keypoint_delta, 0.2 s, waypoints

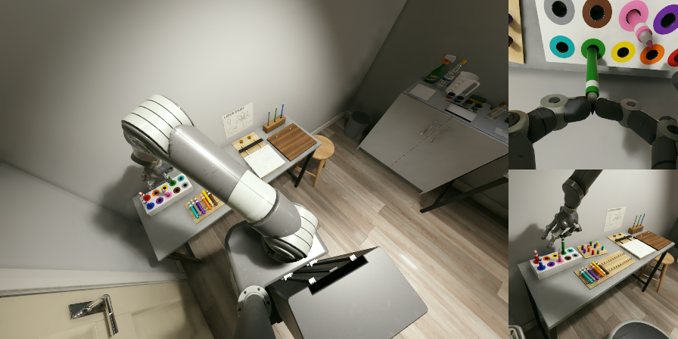R -487 791 467, -24 94 25, -76 -2 -65, 3, tips 0 -15 159, 30 95 176, 0 11 161, -30 95 176. Base. Camera 1703, 0 85 53, 100 0 0

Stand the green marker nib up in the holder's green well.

R500517500496500497503500503t500510493i500500500m500483490r500501500 B500500500
